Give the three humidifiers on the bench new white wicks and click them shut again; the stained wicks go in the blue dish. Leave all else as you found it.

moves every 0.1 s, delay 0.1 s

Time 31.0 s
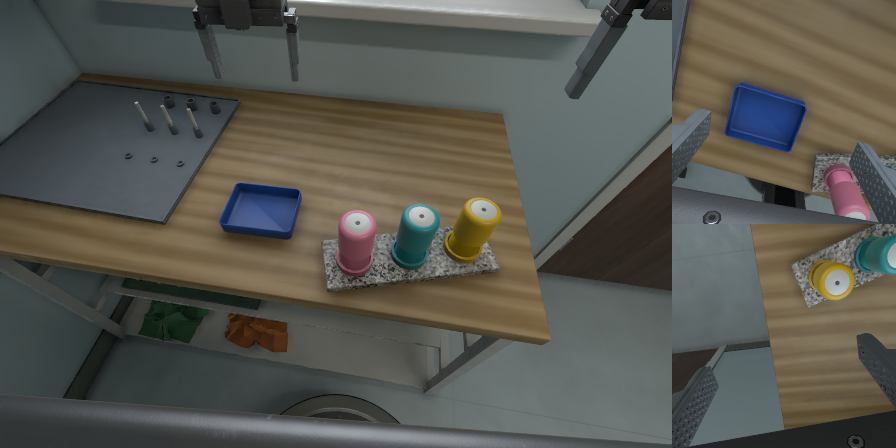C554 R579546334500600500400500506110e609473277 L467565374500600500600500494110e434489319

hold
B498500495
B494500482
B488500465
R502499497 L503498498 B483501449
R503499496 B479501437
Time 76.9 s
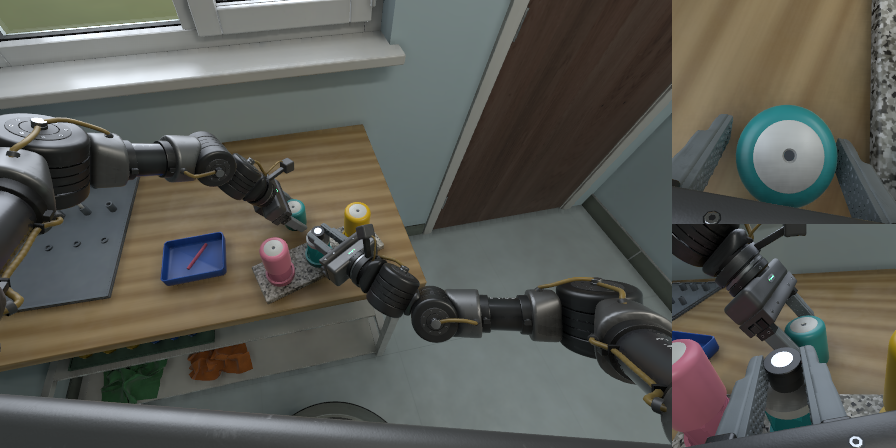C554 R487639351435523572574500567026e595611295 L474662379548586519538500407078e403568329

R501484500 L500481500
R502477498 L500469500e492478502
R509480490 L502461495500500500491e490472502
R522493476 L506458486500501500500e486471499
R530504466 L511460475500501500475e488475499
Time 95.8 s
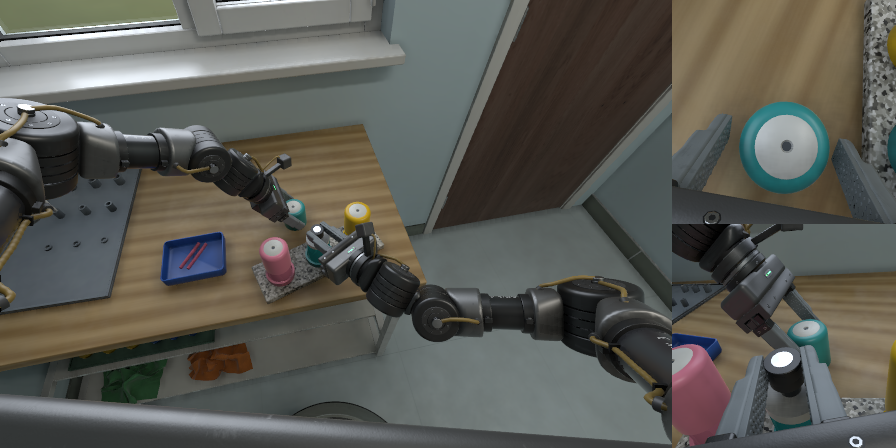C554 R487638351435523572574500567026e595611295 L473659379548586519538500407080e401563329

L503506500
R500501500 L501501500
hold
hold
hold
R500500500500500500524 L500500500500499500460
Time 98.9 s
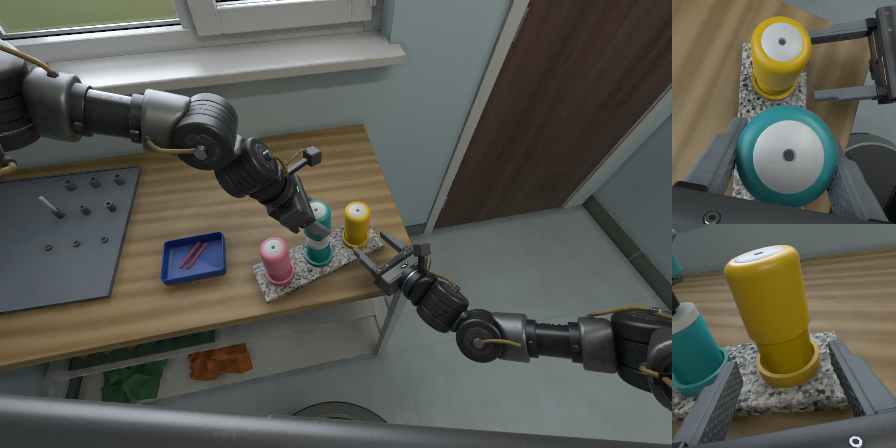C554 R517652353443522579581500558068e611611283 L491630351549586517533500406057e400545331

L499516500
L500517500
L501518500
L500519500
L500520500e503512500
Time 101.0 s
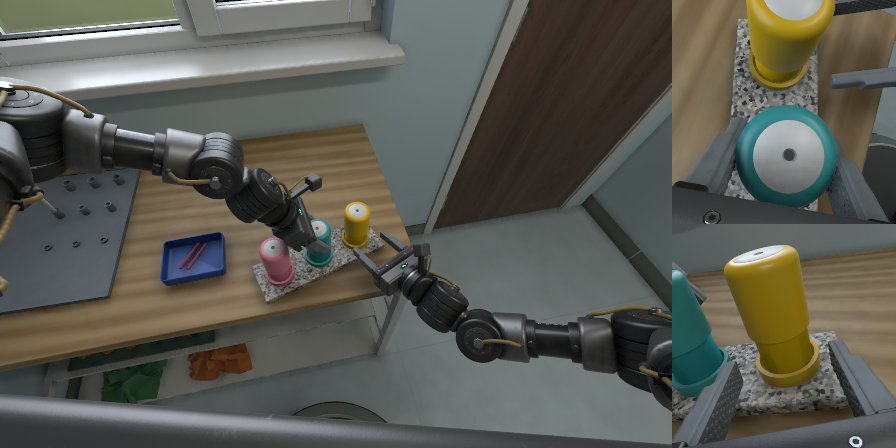C554 R517652353443522579581500558068e611611283 L491645351549585517533500406057e402557331

hold
L500502501
L501504501500500501525
R500501500
hold
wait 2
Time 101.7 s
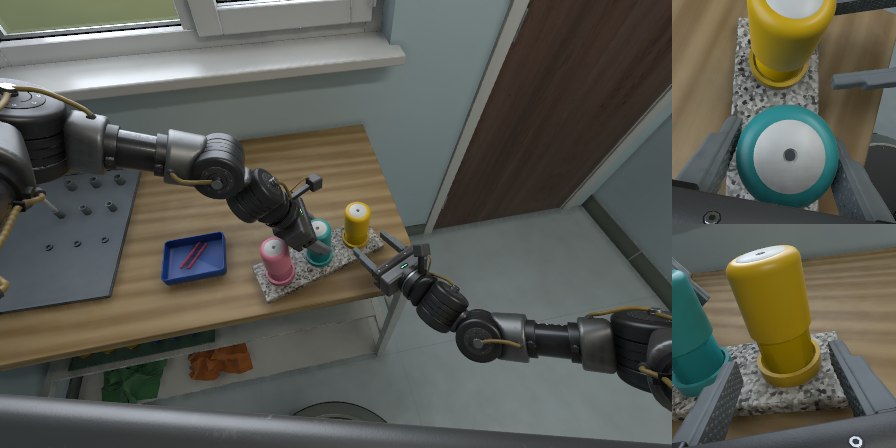C554 R517653353443522579581500558068e611612283 L491646351549586517533500406072e402558331

L500500499500500500500
L500500500
R498501503 L505498502
R495502508 L513496505e514496505
R491503513 L525493513500498500500e526493509
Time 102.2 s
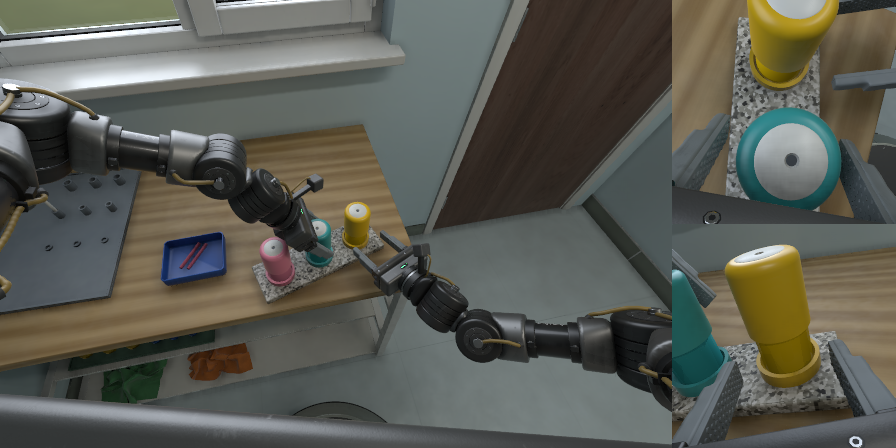C554 R517653354443522579581500558068e611612283 L492646352549586517533500406082e403558331

R488505517 L534493520500496500500
R487505520 L537496523500496500500
R486505520e482500514 L535501521500497500500
R489504515e486499511 L526504515500498500500
R492503509 L518503509
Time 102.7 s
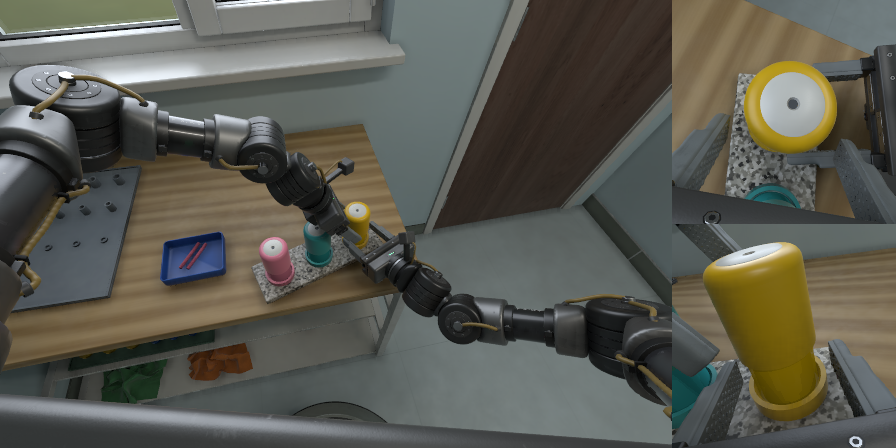C554 R510655362443522579581500558068e603612288 L507644361548586519537500407082e419557335

R497501504 L509502504
hold
L500500500
hold
hold
R500500500500500500460 L500500500500500500460
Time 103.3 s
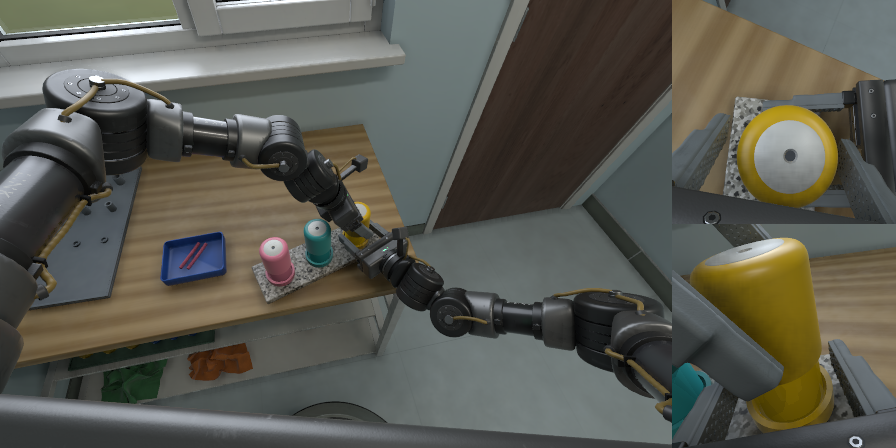C554 R508656365443522579581500558068e601612290 L513645363548586520538500408082e425558336

R500500500500500500460 L500500500500500500460
R500500500500500500460 L500500500500500500460
R500500500500500500460 L500500500500500500460
R500500500500500500460 L499500500500500500460
R501500501500500500490 L499500500500500500490
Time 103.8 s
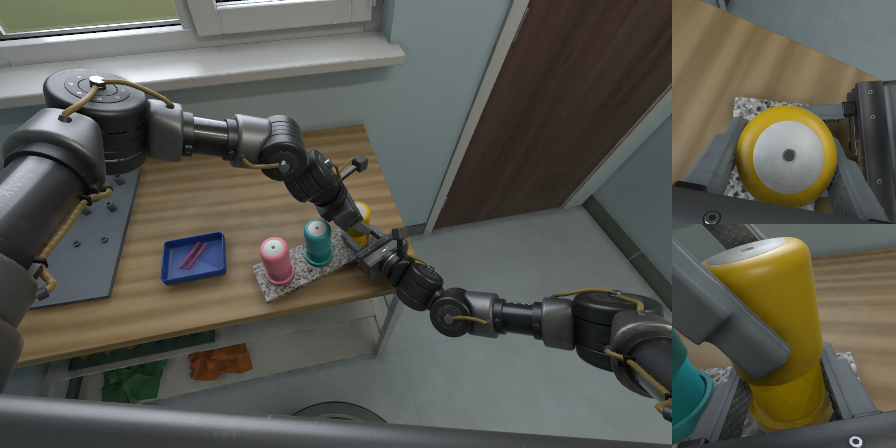C554 R508656365443522579581500559050e601612290 L513645363548586519538500408058e425558336

R501501501500500500490 L499498500500500500490
R501503501500500500490 L499494500500500500490
L499489500
R501504500 L499483500
L500480500
L500475501e500480502
R501503500 L498467504e495474501
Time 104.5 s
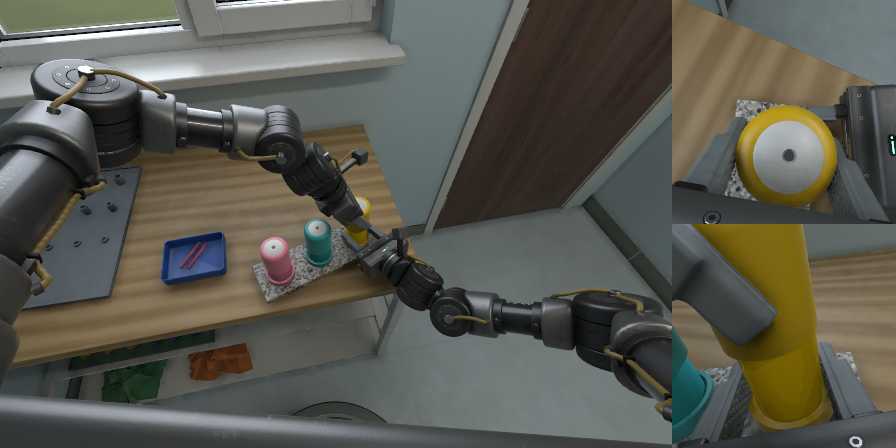C554 R508656365443522579581500559050e601613290 L512640363548586520538500408058e424554337

R501501500e500500500 L493460509500499500500e492470500
R501500500500501500518 L487469518
L479494528500499500500
L476516534500498500500
R500500500 L476533532500497500500
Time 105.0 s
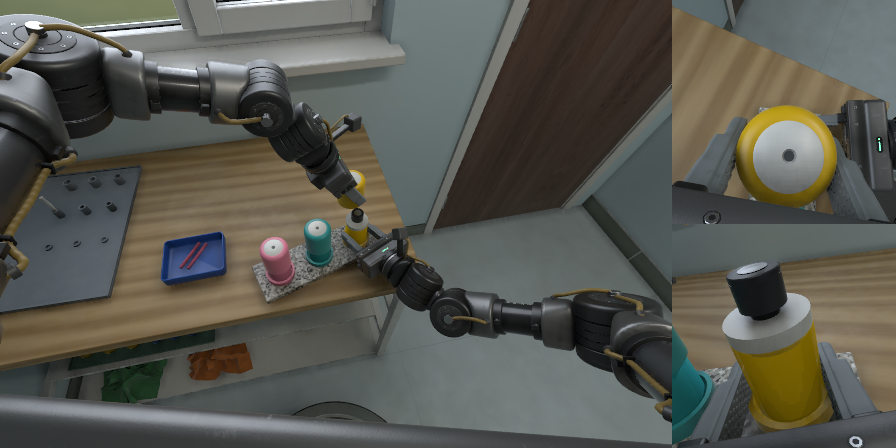C554 R508656365443521579581500558056e600613290 L507626370548586520539500408058e419544336

R499497500 L477540530
R500493499 L477542529501498500500e503526499
R501484498499500499500 L479543526501498500500
R501474497 L483543522
R502468497499500499493 L488540515500499500500
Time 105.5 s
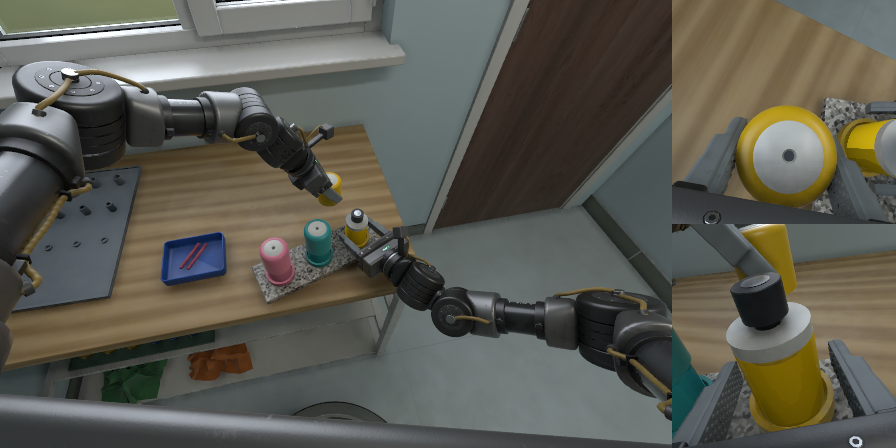C554 R509651364443523579581500558068e604610291 L494648387547586522543500410058e420560335

R501469497 L495532507
R501475498500500500488 L499524501
R500485499 L501517499
R500493500 L500510500
hold
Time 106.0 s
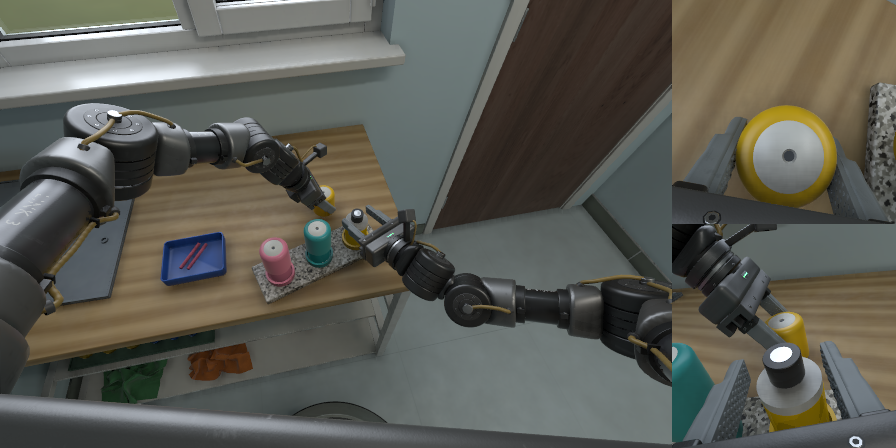C554 R509640363444523579581500558056e607606292 L492661389547586522543500410058e424569334

L500500500
hold
R500500500
R500500500500500500460 L500500500500499500520
R500500500500500500460
R500500500500500500460 L500500499500500500500
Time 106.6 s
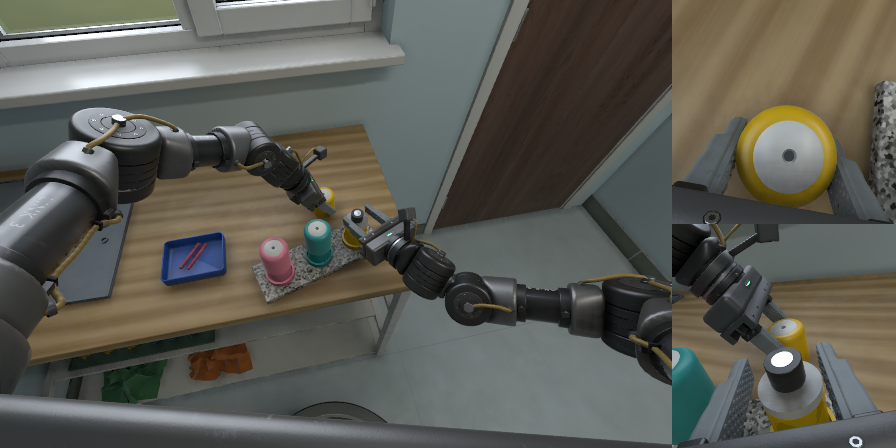C554 R509639363444523579581500558043e608606293 L492662390546586523544500410058e424569333

R500500500500500500464
L500500500
hold
R500499500 L500499500
R500494500 L500494500
R500488499 L500487500
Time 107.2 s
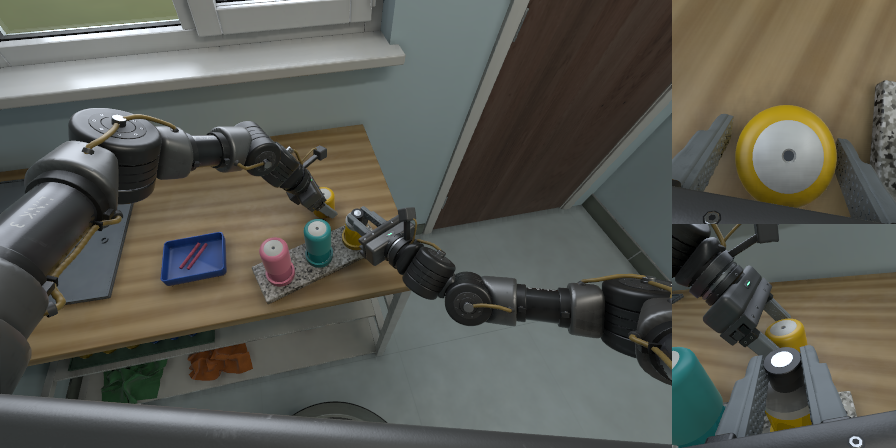C554 R509639363444523579581500558027e608606293 L492662389547586523544500410078e424569333

R501480498 L500475500e492481504
R504477494 L500465498500500500491e489473505
R513486481 L505459491e487470504
R523498467 L511457482500501500475e488470503
R527506461 L517462471500502500500e491472502
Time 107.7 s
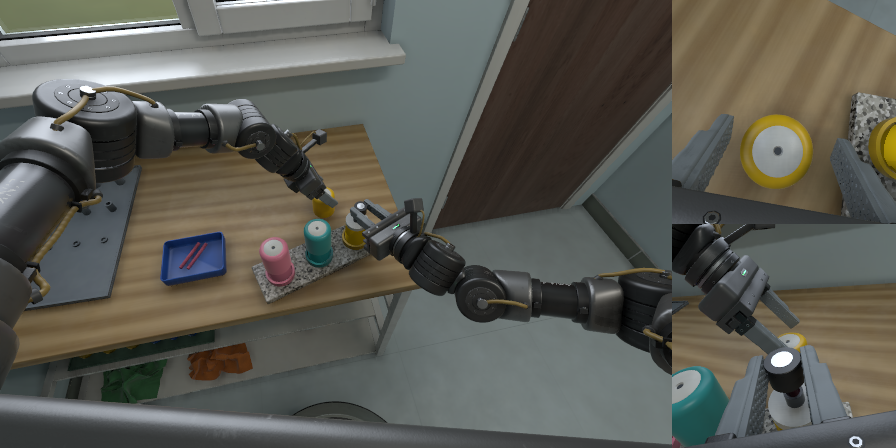C554 R512631360444524579581500558027e613602292 L493648388547586523544500410071e420559335

R526506464 L521467464500503500480e493478501
R518505475 L522472460500503500500e497483501
R510503485 L523476461499503500485e502484501
R504501494 L523488464499502500500
L524502468500502500500
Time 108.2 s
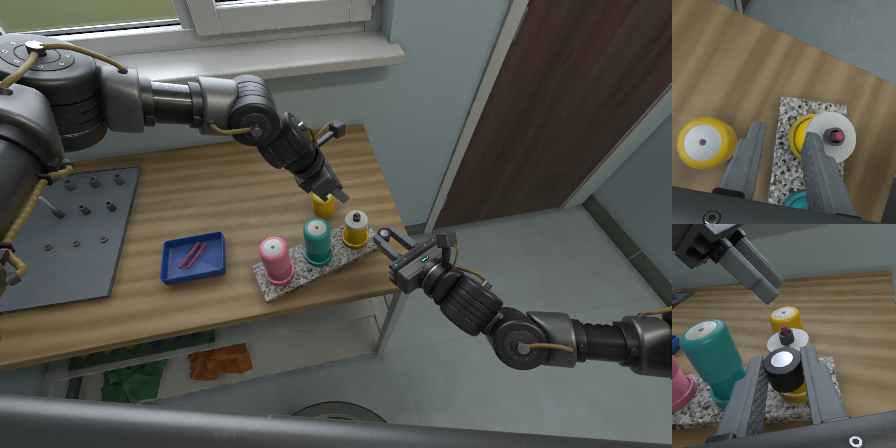C554 R522633345443523579581500558027e622604280 L503631371547586521540500409024e416548336

L519513480
R500500500 L512518494
L505517502
L501513501
L499507500
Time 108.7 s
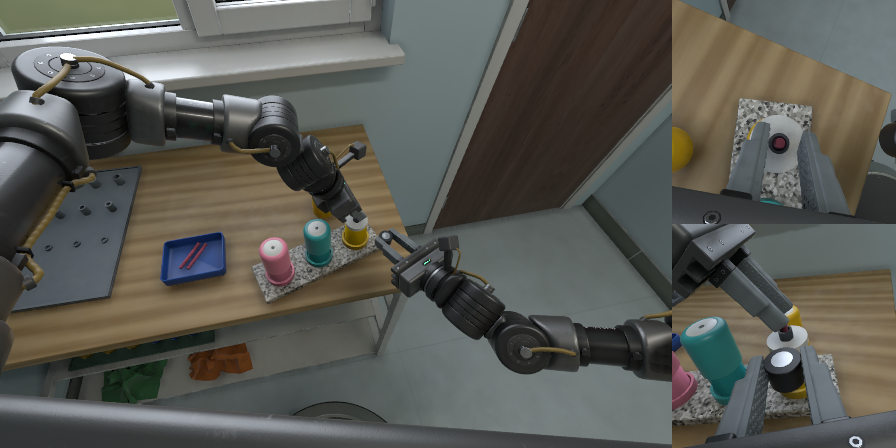C554 R523634345444523579581500558027e623604280 L511637362548586520539500408024e422552336

hold
hold
hold
L500499500500500500484
hold
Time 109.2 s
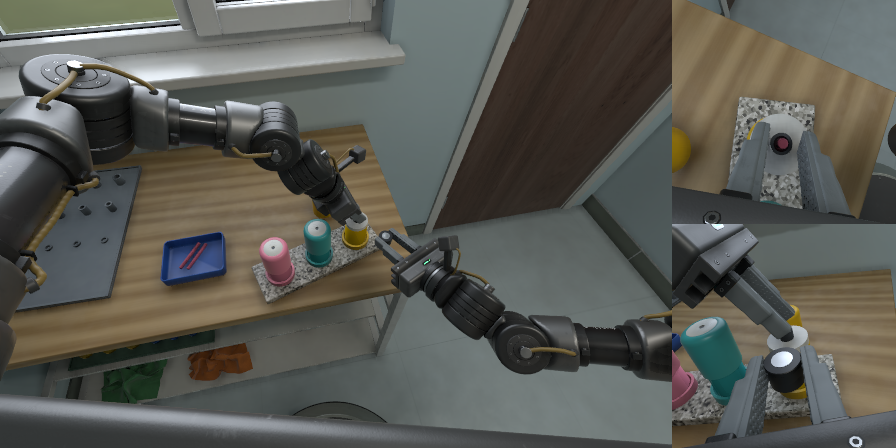C554 R523633345444523579581500558027e623604280 L511639362548586520539500408024e422554336

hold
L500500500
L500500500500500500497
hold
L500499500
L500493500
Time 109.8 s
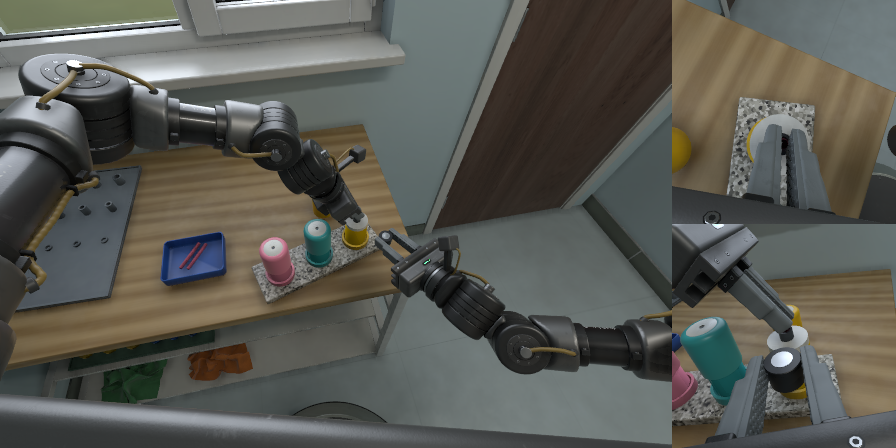C554 R523633345444523579581500558027e623604280 L511638362548586520539500408006e422554336

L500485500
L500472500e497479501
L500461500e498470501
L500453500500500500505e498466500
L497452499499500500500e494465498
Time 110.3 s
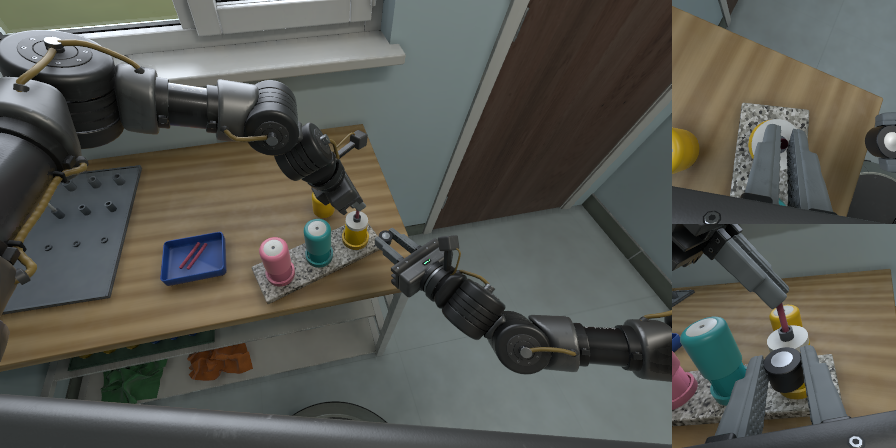C554 R523633345444523579581500558027e623604280 L511628362548586520539500408008e421546336

L480462497497496503507
L461474494495491505500
L447487492494488506500
L442496492493487507500e467487490
L440506492492486507500e467491489
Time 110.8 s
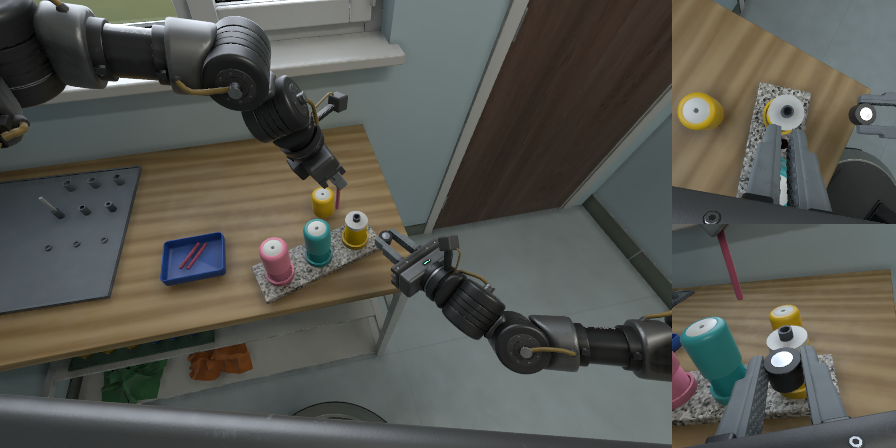C554 R522633345443523579581500558027e623604280 L497611360541589520548498413007e411532334

L441514491492485507500e469497489
L443520490492485508500e471504490
L443523491492486508500e473506490
L443524491492486507500e473508489
L444524491493486507500e475509489
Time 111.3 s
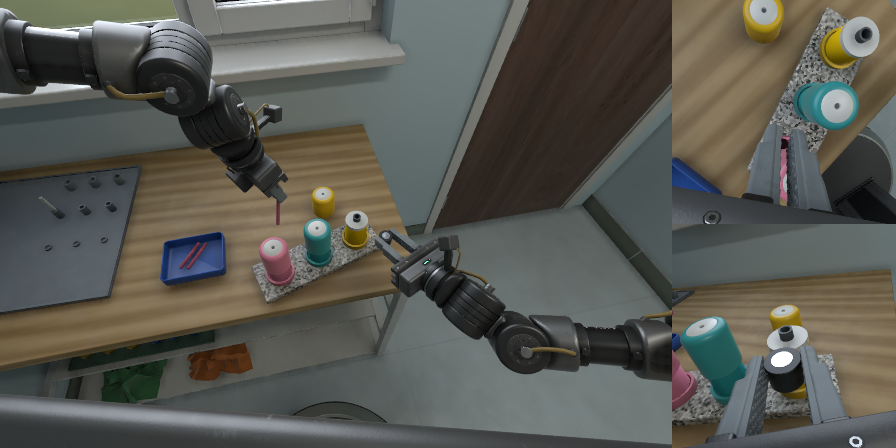C554 R523633345444523579581500558027e623604280 L468618356524596516570494428007e395531328

L444523491493486507500e475509488
L444523490493487508500e477509488
L444523490493486508500e479508488
L445523491493486507500
L447526491493486507500
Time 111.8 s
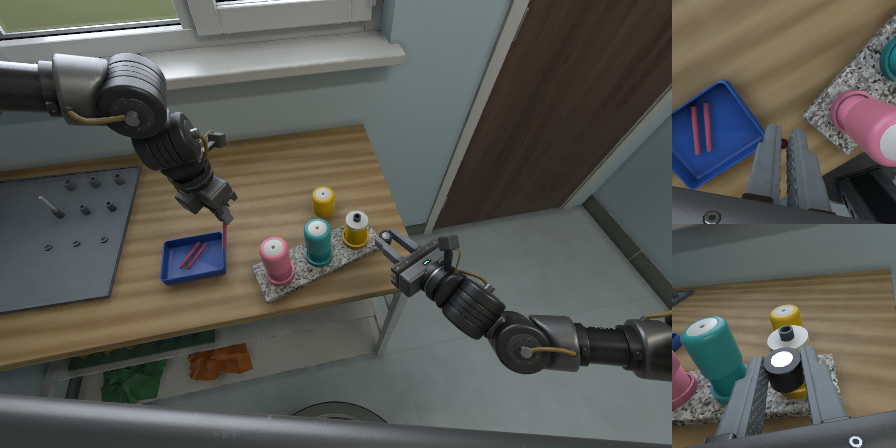C554 R523633345444523579581500558027e623604280 L439630351509599508586496449007e383535321

L452529491494488507500
L469532494496492505500
L487534498
L498528500
L500518500e503509502
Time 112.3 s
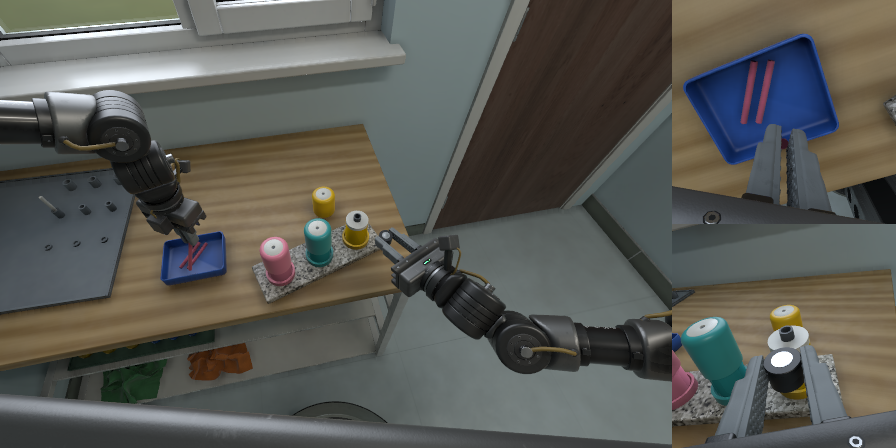C554 R523633345444523579581500558027e623604280 L419645347500600499593500464007e377544318

L501508500
L500503499
hold
hold
hold
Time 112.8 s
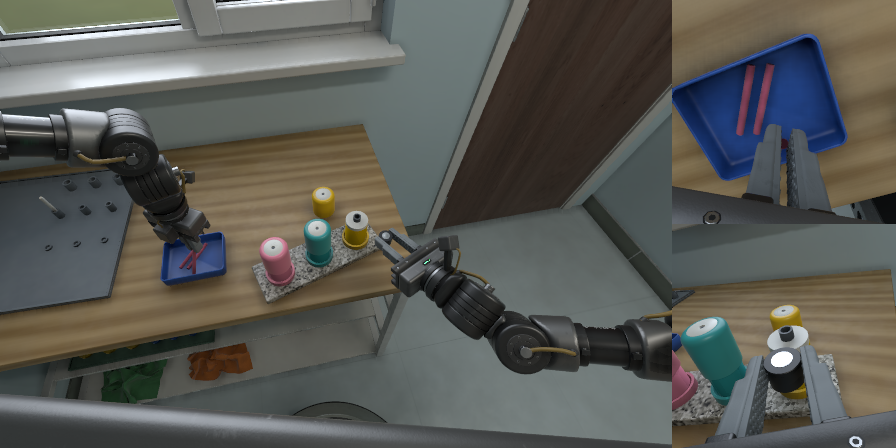C554 R523633345444523579581500558027e623604280 L419651347500600500593500464007e378547319

L500500500500500500523
hold
hold
hold
hold
hold
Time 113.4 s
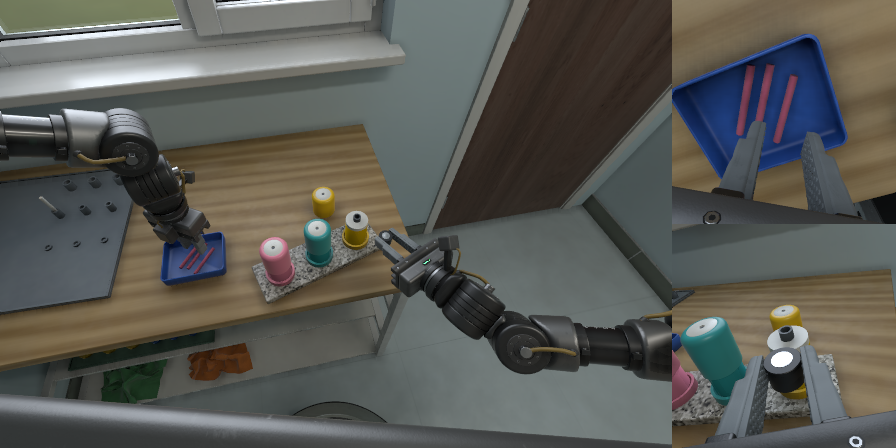C554 R523633345444523579581500558027e623604280 L419651347500600500593500464030e378547319

L500496500
L500489500
L495482502501498500500
L484478505503495500500
L470481510505491501500
L456489514507486501500e475493478
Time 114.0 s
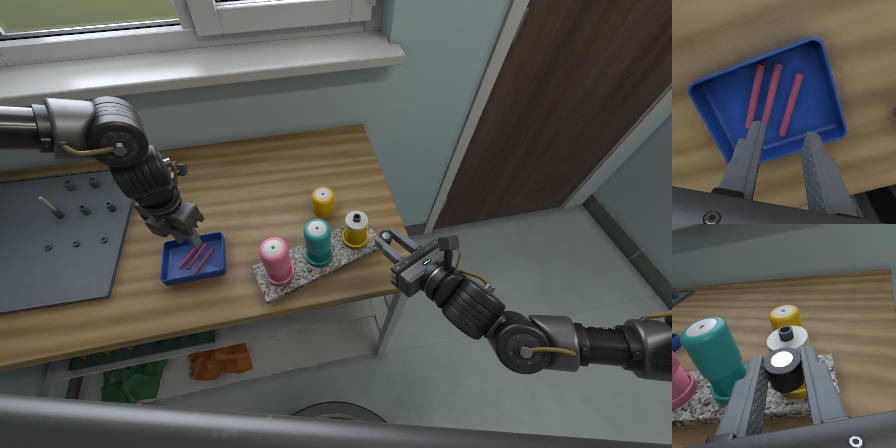C554 R522633345443523579581500558027e623604279 L416644348499600501594501467030e374543316

L447496517508483501500e473496475
L444500517509482502500
L443500517509483502500
L445499517509483502500
L444498518510482502500
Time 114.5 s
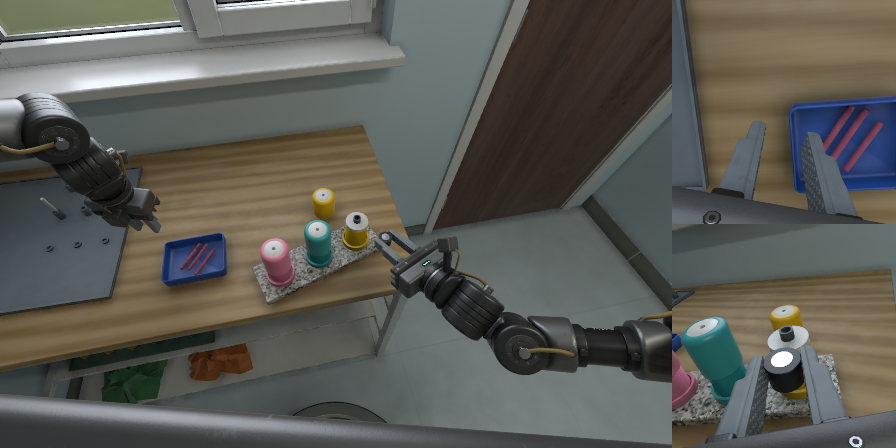C554 R523634345443523579581500558027e623604279 L391643356495599515600506495030e362543304

L445499518510482502500
L444499517509482502500e489503486
L444499517509483502500e491502489
L444498517510483502500e494503490
L444498517510482503500
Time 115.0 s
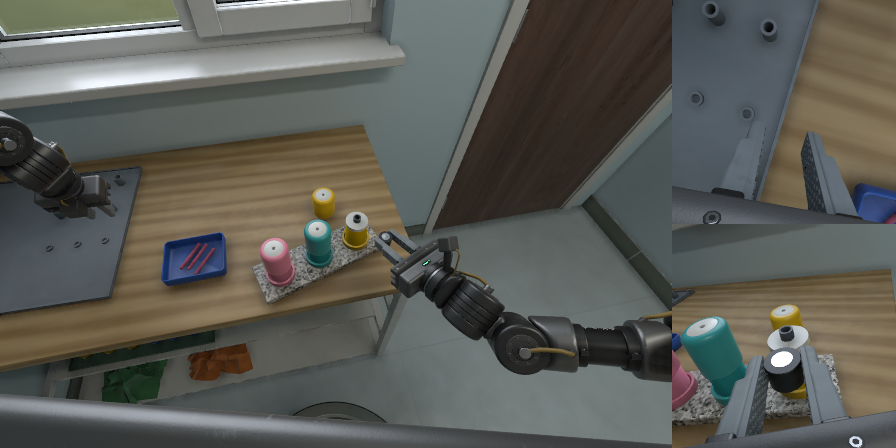C554 R523634345444523579581500558027e623604280 L362641365485595527596507528030e356545295

L444498517509482502500
L444499517509483502500
L446499516509483502500
L450498515509484502500
L459498513508487502500e507506510
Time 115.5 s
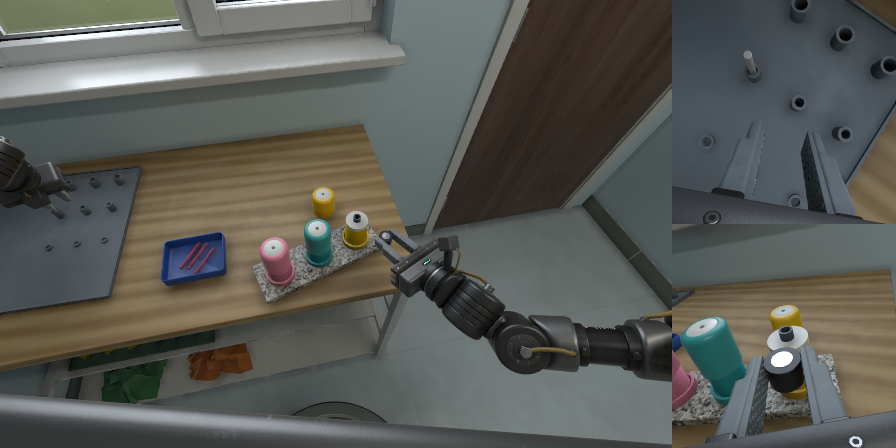C554 R523634345444523579581500558027e623604280 L332641373472589535582503557030e355549294

L472499509505491502500e507505509
L486499506503495501500
hold
hold
hold
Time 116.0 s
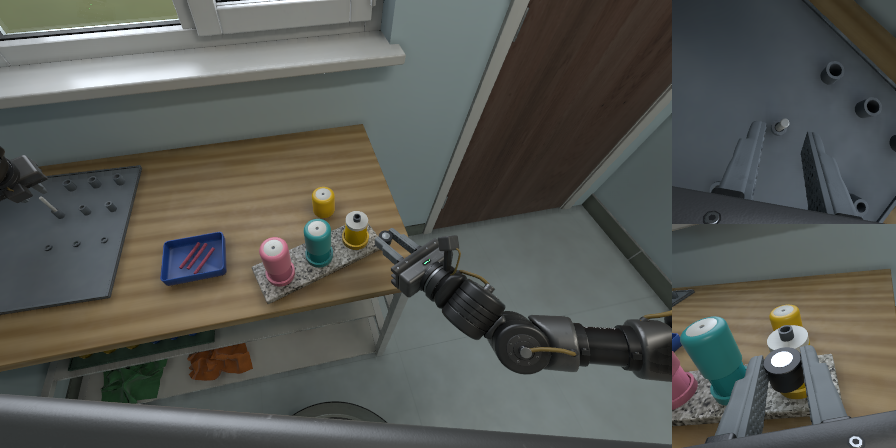C554 R523633345444523579581500558027e623604279 L319640377465586538573500568030e357551297

hold
L499503502
L497507504500500500496
L495512507
L493514508500500500494
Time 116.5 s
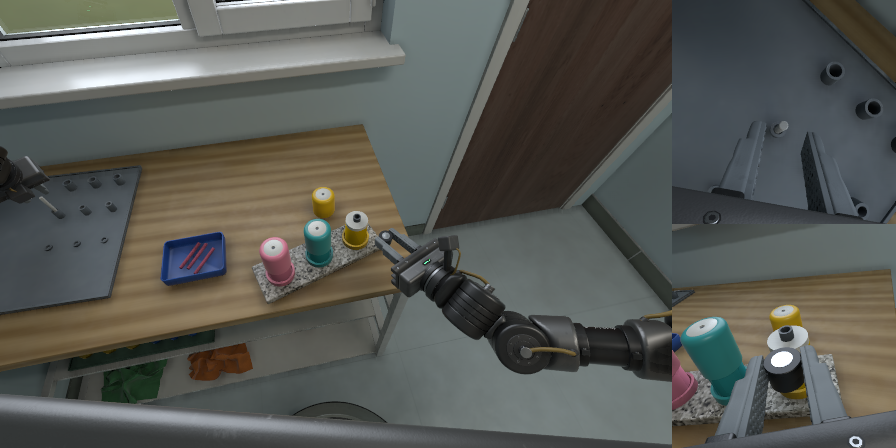C554 R523633345444523579581500558027e623604280 L318642379465586538573500568026e358553299

L494513507
L496509505
L498505502
hold
hold
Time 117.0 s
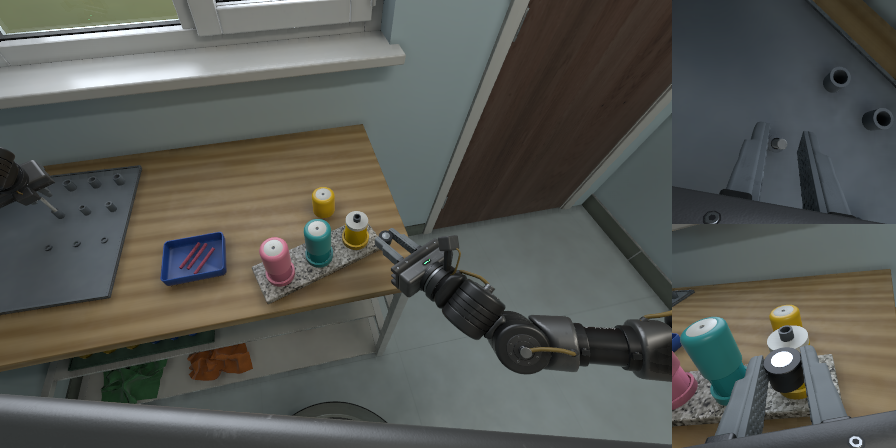C554 R523633345444523579581500558027e623604280 L316647381465586538573500568024e363559304

L500500500500500500484
hold
hold
hold
L500498500500500500497
L500493500
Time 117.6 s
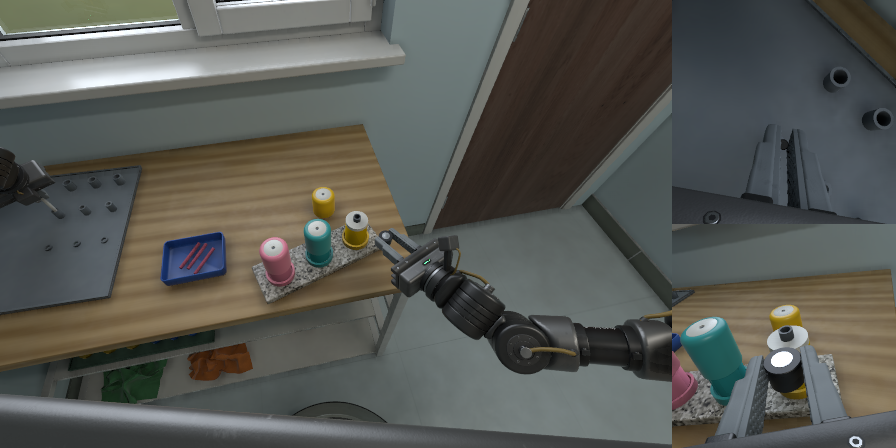C554 R523633345444523579581500558027e623604280 L316647381465586538573500568007e364559304

L500486500
L500476500
L503468500500501500500
L516467498500505500500
L532470497500509500500e482473479
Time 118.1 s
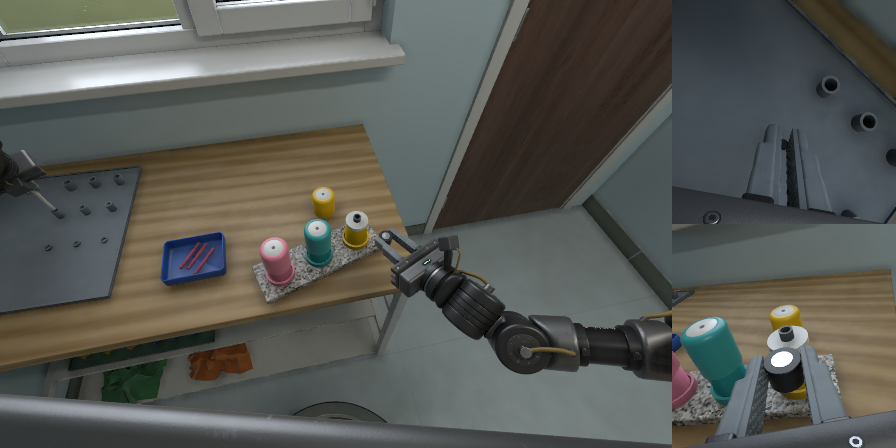C554 R523633345444523579581500558027e623604280 L317636381466586538574500567007e359550299

L545481496500512500500e485479481
L554490496500515500500e489485485
L558495496500517500500
L559495496500517500500
L559495496500516499500
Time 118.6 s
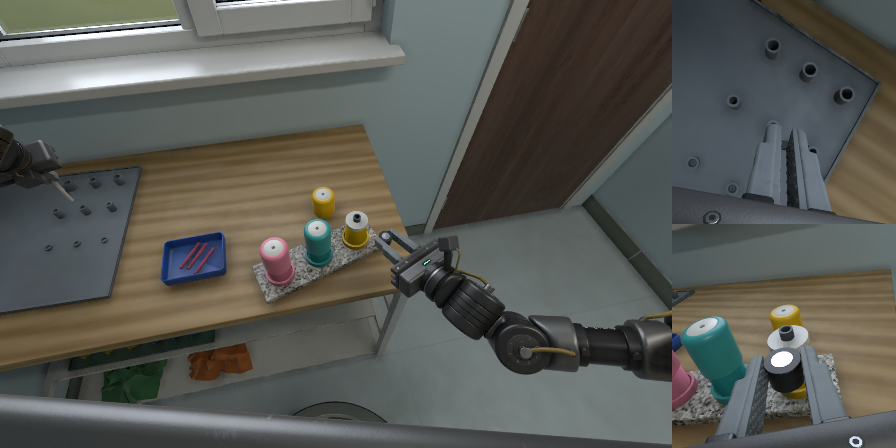C554 R523633345444523579581500558027e623604280 L339629380474585545587500550007e353543292

L559495496499516499500
L558495496499517500500e502495503
L558495496500517500500e503494505
L558495495500517499500e504495507
L558495494500516499500e506495510
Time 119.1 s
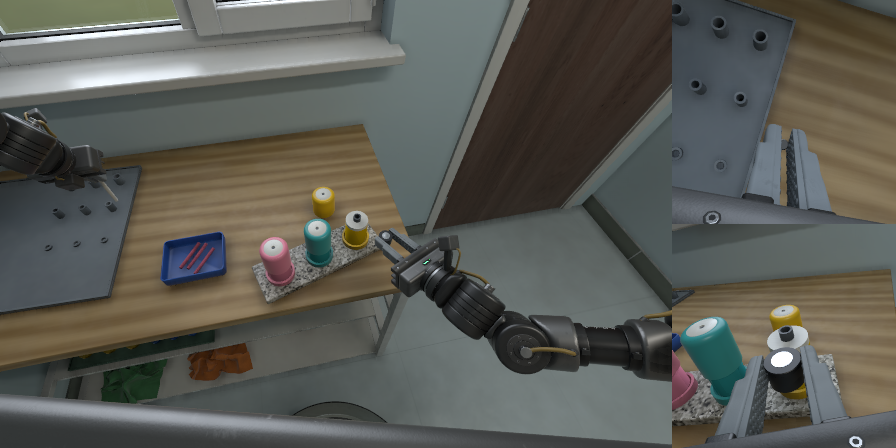C554 R523633345444523579581500558027e623604280 L369626378488586550597501522007e353541291

L558494495500516500500
L558494495500516500500
L558496495499517499500
L559495495500517499500
L558494495500516500500e516494519
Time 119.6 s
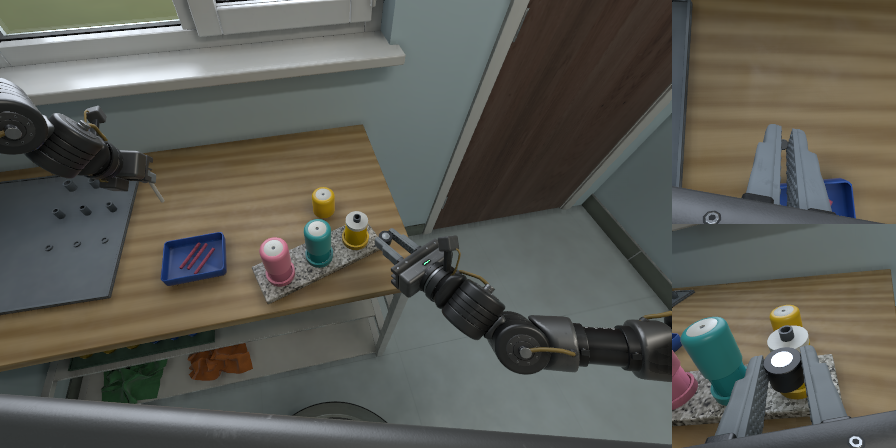C554 R523634345444523579581500558027e623604280 L402623375505586551600500490007e359539300

L558495493500516500500e519493522
L558494494500517500500e521494523
L558494494500517499500e523494523
L558495494500517499500
L557495493500516500500
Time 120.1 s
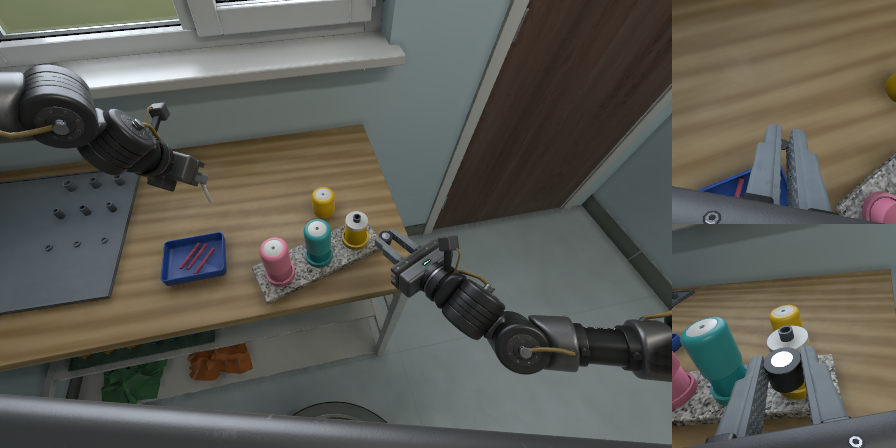C554 R523633345444523579581500558027e623604280 L429620372518586548593500464007e367536309

L558495493499516500500
L558494493499516500500
L558494494500517500500e534495523
L558494494500517500500e536495522
L557494493500516500500e537495520
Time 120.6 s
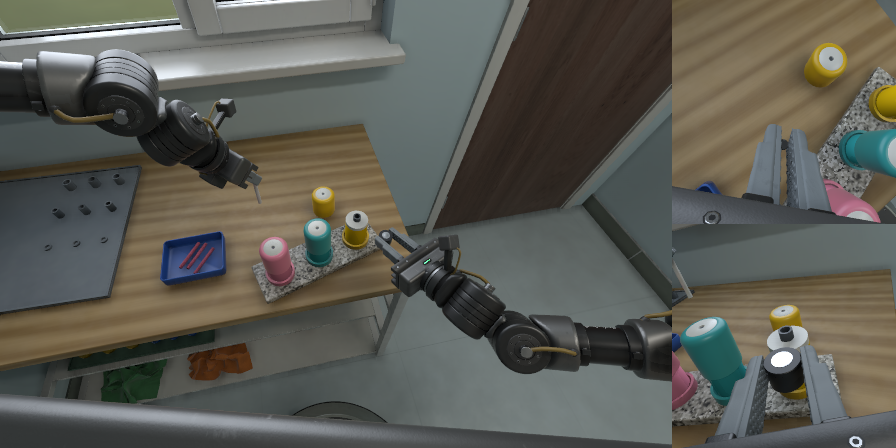C554 R523633345444523579581500558027e623604280 L462617369533586539577500436007e387534324

L557495492500516499500e537497518
L557494493500516499500e540498517
L557494493500517500500e540496515
L556495493500516500500e544499514
L555495493500516500500e541498511
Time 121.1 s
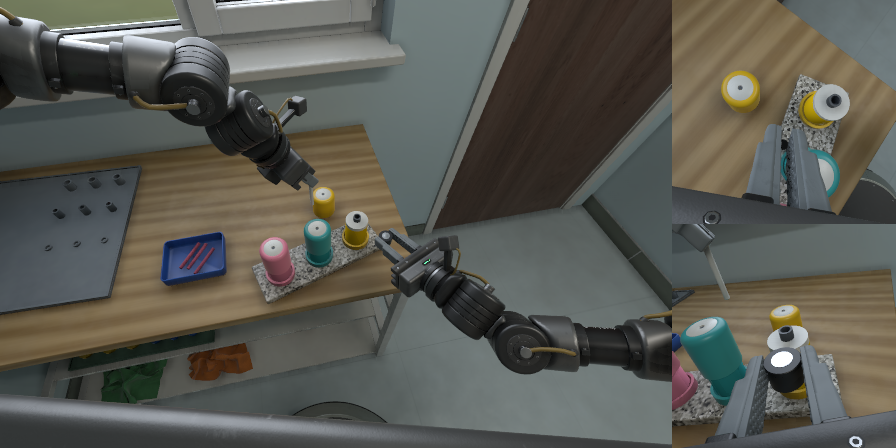C554 R523633345444523579581500558027e623604280 L492615365543586528555500417007e408532333

L549501493500514499500e539503509
L539507494500512499500
L522512497
L508512499501502500500
L500509500
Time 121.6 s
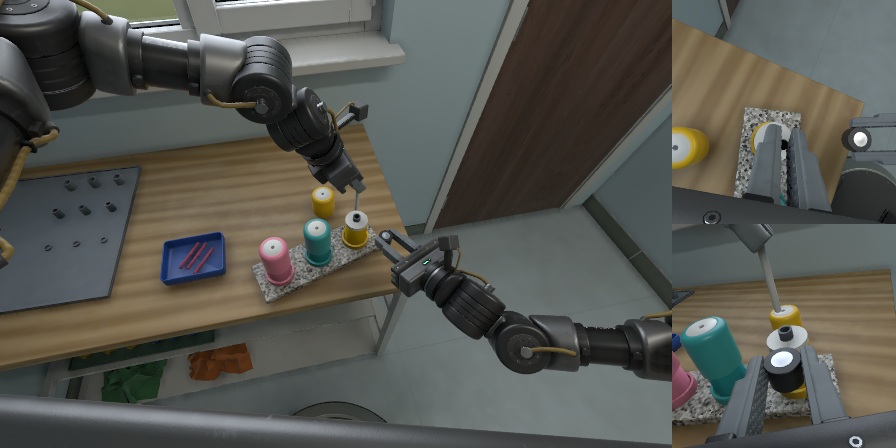C554 R522633345444523579581500558027e623604280 L511616363548586519538499408007e421534336

hold
hold
hold
L500503500499500501500
L500508500
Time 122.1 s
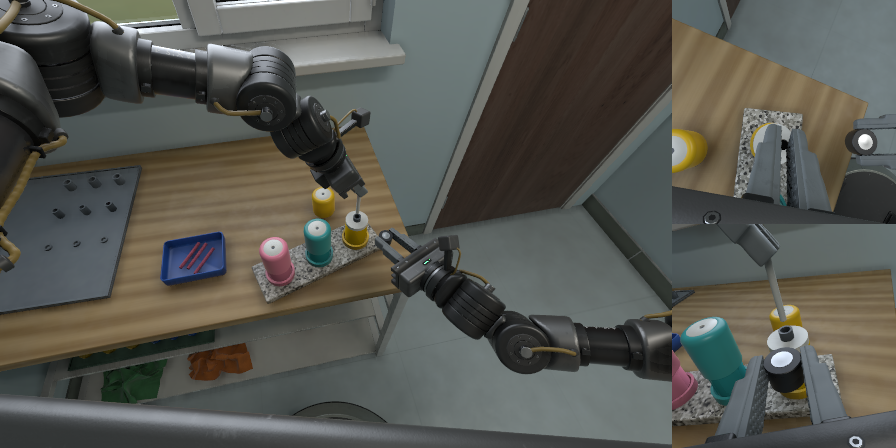C554 R523633345444523579581500558027e623604280 L511619363548586520538500408007e422536336

L500513500
L500517500
L500523499
L500528499e504517501
L500528500
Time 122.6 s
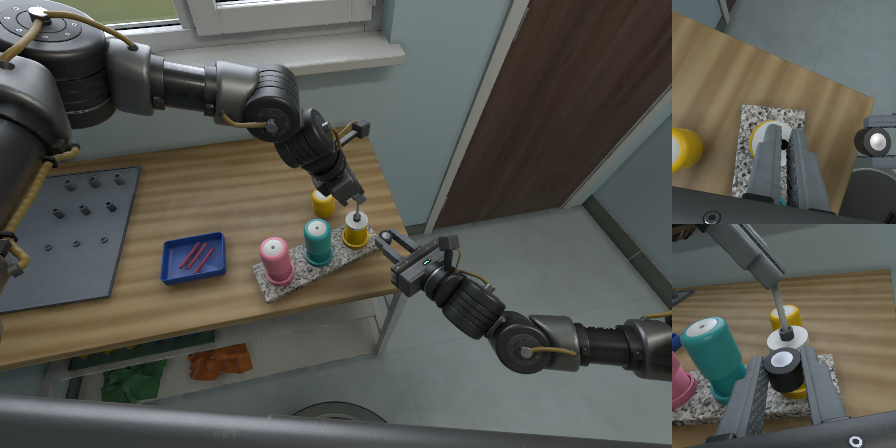C554 R523633345444523579581500558027e623604280 L511626363547586519538500408007e423541337

L500524500
L499519500
L499513500
hold
hold
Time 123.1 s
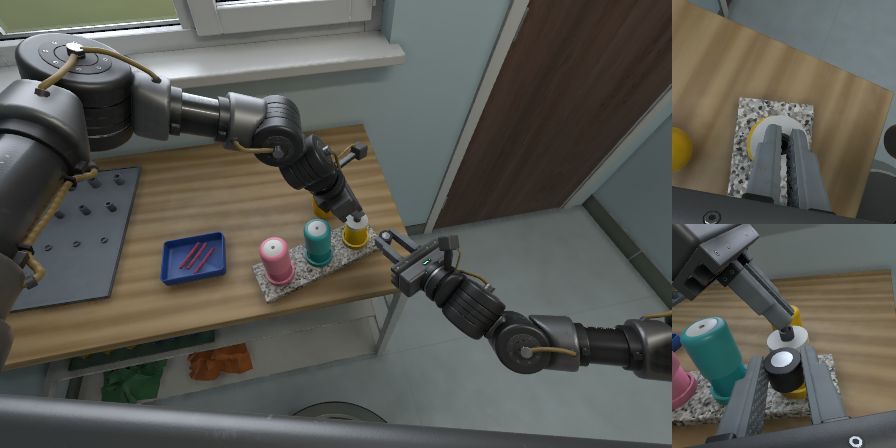C554 R523633345444523579581500558027e623604280 L511638363547586519538500408007e425549337

L500500500
L500500500
hold
L500500500500500500517
hold
